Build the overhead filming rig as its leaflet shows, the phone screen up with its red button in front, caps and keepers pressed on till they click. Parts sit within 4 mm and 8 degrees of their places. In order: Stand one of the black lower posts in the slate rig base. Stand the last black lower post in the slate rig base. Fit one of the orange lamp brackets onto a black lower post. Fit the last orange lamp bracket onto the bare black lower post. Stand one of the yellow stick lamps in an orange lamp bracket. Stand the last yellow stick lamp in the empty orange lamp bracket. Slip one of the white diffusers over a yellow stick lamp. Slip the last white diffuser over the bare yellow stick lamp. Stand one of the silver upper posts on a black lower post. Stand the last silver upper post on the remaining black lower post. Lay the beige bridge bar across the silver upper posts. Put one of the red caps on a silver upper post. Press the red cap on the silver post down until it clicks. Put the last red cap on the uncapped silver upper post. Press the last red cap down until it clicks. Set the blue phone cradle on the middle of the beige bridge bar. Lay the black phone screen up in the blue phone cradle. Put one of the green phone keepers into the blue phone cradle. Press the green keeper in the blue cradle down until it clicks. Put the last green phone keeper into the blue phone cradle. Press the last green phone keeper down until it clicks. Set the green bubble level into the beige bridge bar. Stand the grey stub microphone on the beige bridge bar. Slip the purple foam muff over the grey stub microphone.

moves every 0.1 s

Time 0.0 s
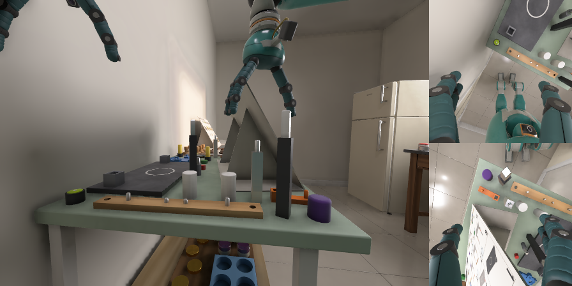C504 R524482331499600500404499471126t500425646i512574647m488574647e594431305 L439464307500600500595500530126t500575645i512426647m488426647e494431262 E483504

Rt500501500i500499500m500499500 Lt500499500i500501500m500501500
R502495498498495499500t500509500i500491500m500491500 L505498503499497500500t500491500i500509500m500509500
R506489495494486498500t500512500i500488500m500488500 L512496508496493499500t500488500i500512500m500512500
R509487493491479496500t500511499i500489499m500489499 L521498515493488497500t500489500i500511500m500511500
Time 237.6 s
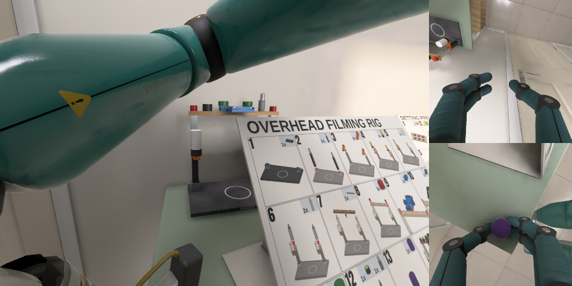C510 R488555268527594522567498426021t500481645i512519646m488519646e495470319 L414430307485590540407500464028t500523645i512478647m488478647e465425244 E454511

R500477506500499500500t500511496i500491497m500491497e506479505
R499469517500498501500e515470511
R498465528500497501500
R497462538499497500500
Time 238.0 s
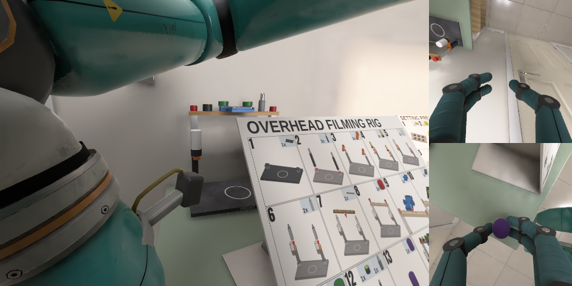C510 R488541277525594522570498428019t500482644i512518646m488518646e502459324 L414430307485590540407500464028t500523645i512478647m488478647e465425244 E454511

R496460546500496499500
R495461551500496498500
R495462553500497497500
R496463553501497496500
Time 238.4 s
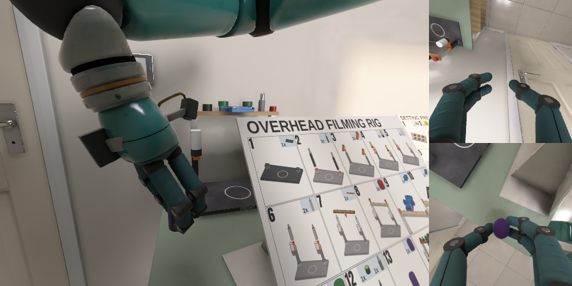C510 R486524299527594522573496432018t500482644i512517646m488517645e521446331 L414430307485590540407500464028t500523645i512478647m488478647e465425244 E454511

R499464552501497496500
R503462552502497497500
R509460551503498498500
R515460547503498499500e536483499
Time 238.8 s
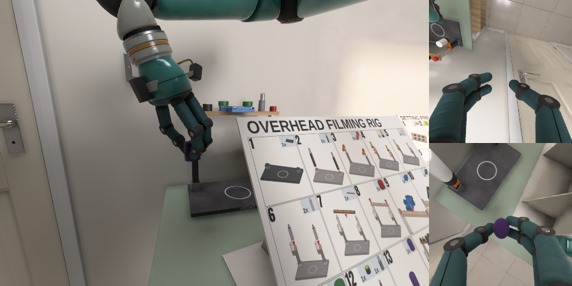C510 R488507321529592526575494434017t500483644i512517645m488517645e537439333 L414430307485590540407500464028t500523645i512478647m488478647e465425244 E454511

R520460545503498499500e540484498
R526460544503498500500e543490497
R529460543504498502500t500507498i500493498m500494499e547492495
R532464542503497503500m500495499e547495493
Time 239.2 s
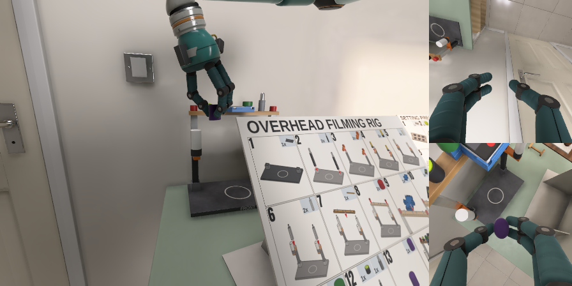C510 R500490340526592530577499437016t500483644i512516645m488516645e556434332 L414430307485590540407500464028t500523645i512478647m488478647e465425244 E454511

R533465543502497504500
R535466544502497505500i500494499
R537470543502496505500t500505498i500496499m500497499
R538471543501496505500t500503499
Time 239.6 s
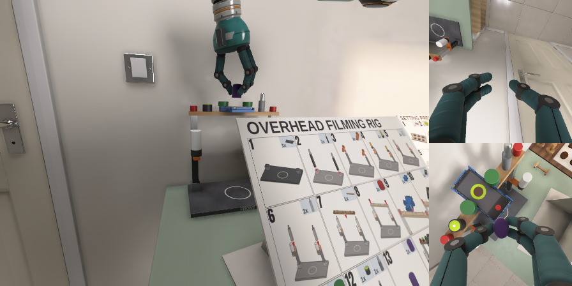C510 R515476358517593533580506441016t500483644i512516646m488516645e575435328 L414430307485590540407500464028t500523645i512478647m488478647e465425244 E454511

R538473543501496505500t500502500i500498500m500499500
R536477539501496503500t500501500
R534481535500497501500i500499500m500500501
R530487530499497499500t500501500i500499500m500501500
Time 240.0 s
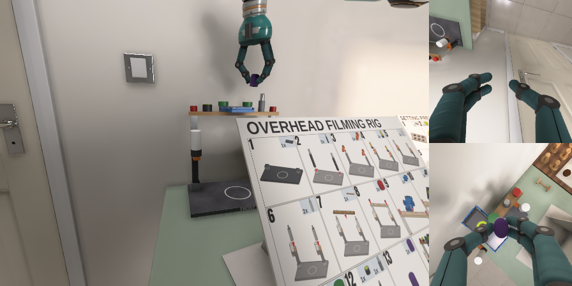C510 R530467375511594533583509445018t500482645i512517646m488517646e586438324 L414430307485590540407500464028t500523645i512478647m488478647e465425244 E454511

R525494525499498497500t500501500
R518502517499499495500t500499500i500499500
R512507510499499495500i500500499
R506506504
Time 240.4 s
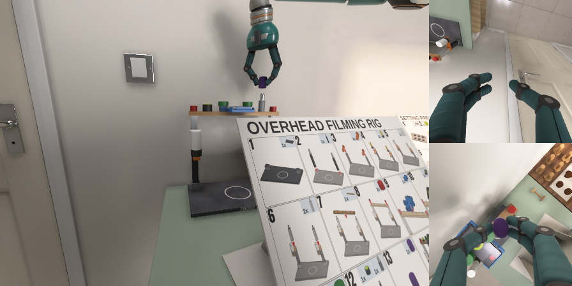C510 R538468381516594531585503447020t500480645i512517646m488518646e587439324 L414430307485590540407500464028t500523645i512478647m488478647e465425244 E454511

R502502501500500499500t500501500i500499500
R500500500t500503499m500498500
hold
hold
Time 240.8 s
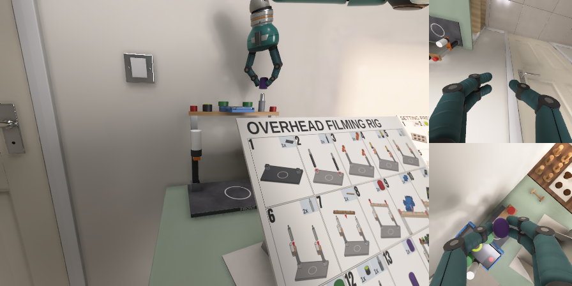C510 R538468381516594531585503447020t500481645i512518647m488518646e587439324 L414430307485590540407500464028t500523645i512478647m488478647e465425244 E454511

R500502500i500498499
R499503499
R500504499t500502500
R500504499t500501500m500499500
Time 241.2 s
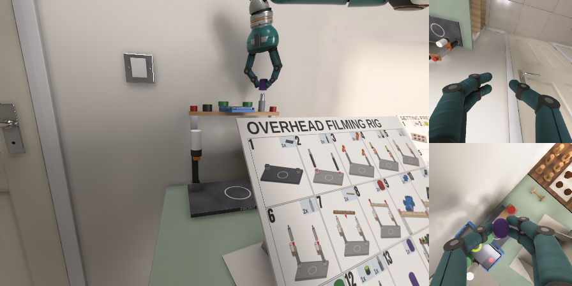C510 R538470381516594531584503447020t500481645i512517646m488517646e587439324 L414430307485590540407500464028t500523645i512478647m488478647e465425244 E454511

R500504499500500501500i500499500
R500504499
R500504500t500501500
R500505500i500499500m500500499
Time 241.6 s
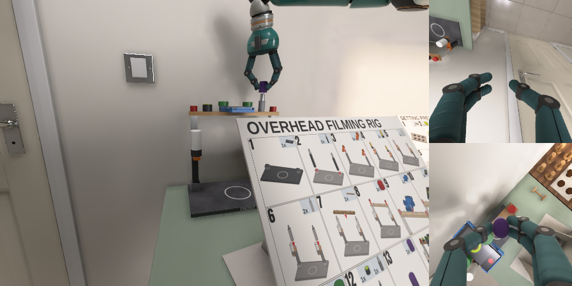C510 R538471381516594531584504447020t500480645i512518647m488518647e588439324 L414430307485590540407500464028t500523645i512478647m488478647e465425244 E454511

R500505500
R500505500t500501500
R499505500
R499506500i500499500m500500501
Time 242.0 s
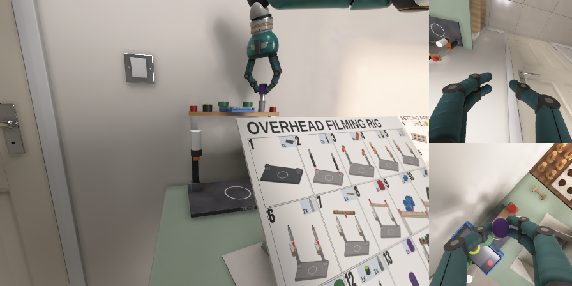C510 R538474381516594531584504447021t500480646i512518647m488518646e588440323 L414430307485590540407500464028t500523645i512478647m488478647e465425244 E454511

R500506501
R500506501
R500506501m500499500
R500505500
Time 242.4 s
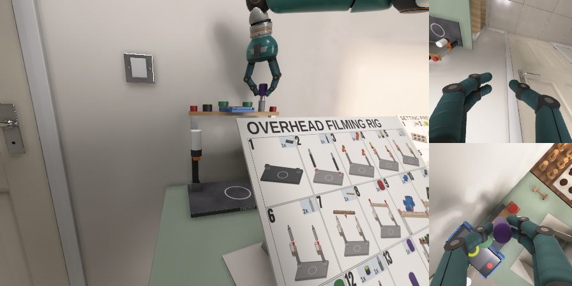C510 R537476381516594531584504447021t500481646i512518647m488519647e589440323 L414430307485590540407500464028t500523645i512478647m488478647e465425244 E454511

R500505500
R500505500
hold
hold
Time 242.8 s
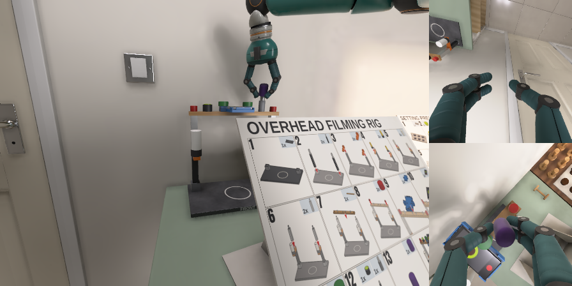C510 R537478381516594531584504447020t500481646i512518647m488518647e589441323 L414430307485590540407500464028t500523645i512478647m488478647e465425244 E454511

Ri500499500
R500500500
R500499500
R500494500
